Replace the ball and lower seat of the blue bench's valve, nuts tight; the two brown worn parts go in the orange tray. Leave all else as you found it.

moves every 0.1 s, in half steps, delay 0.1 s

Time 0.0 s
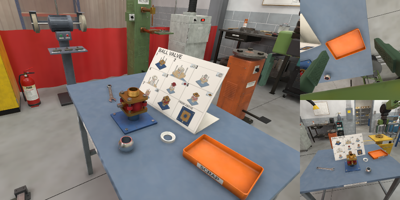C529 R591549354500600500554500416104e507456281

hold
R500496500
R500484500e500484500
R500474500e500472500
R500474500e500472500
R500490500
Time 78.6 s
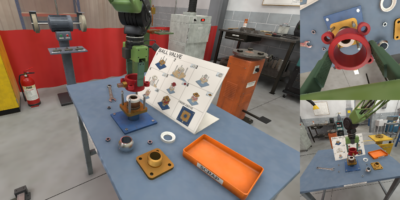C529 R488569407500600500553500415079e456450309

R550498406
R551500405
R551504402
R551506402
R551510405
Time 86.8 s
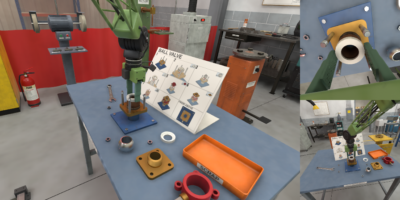C529 R485590414500600500553500415059e456463322

R499432498
R489440493
R477460488
R457480476
R439488465
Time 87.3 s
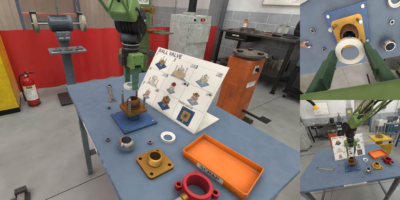C529 R480576411500600500553500415059e452454315

R434504461
R436524464
R441544466
R446556470
R453572474
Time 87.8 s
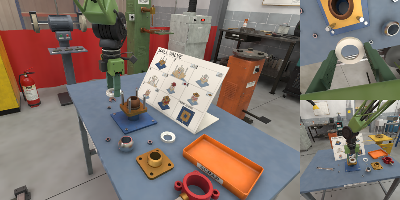C529 R464584401500600500553500415059e444450312

R461584478
R469592482
R476594486
R486586493
R495576497
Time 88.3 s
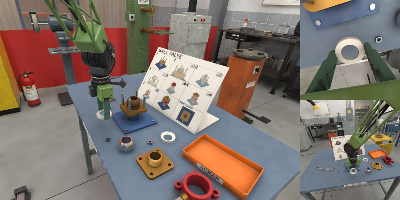C529 R456607396500600500553500415059e441458321

R499558498
R499542498
R500526500
R500518500
R500510500
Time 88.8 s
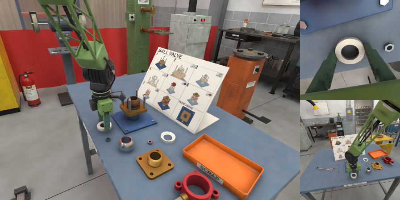C529 R456618396500600500553500415059e442464326

hold
hold
R500502500500500500511
hold
R500500500
hold
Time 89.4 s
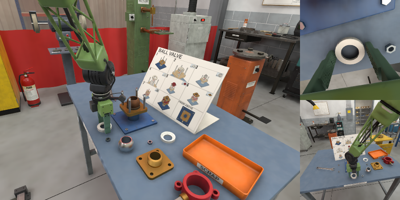C529 R456619396500600500553500415070e442464326

R500496500
R500486500
R500466500
R501438502
R504416502500500500503
